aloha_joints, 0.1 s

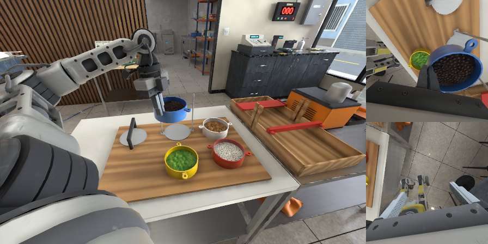R joints -7 133 40 110 -40 97 -139, 313 -255 386, 0 0 -100, 0 -100 0, 110. L joints 117 89 -99 109 -75 102 -51, 346 408 228, 4 -16 -99, 96 29 0, 3. Torso joints 363. Base. Head 44 35. Camera 103 62 473, 59 57 -57, 70 -71 0
[2.049, 1.557, -1.723, 1.898, -1.315, 1.775, -0.887, 0.03, -0.121, 2.318, 0.690, 1.914, -0.700, 1.692, -2.422, 1.00, 0.363, 0.000, 0.000, 0.000, 0.775, 0.610]

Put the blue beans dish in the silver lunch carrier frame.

[2.031, 1.437, -1.702, 1.771, -1.325, 1.744, -0.741, 0.00, -0.120, 2.316, 0.689, 1.915, -0.700, 1.693, -2.422, 1.00, 0.363, 0.000, 0.000, 0.000, 0.773, 0.610]
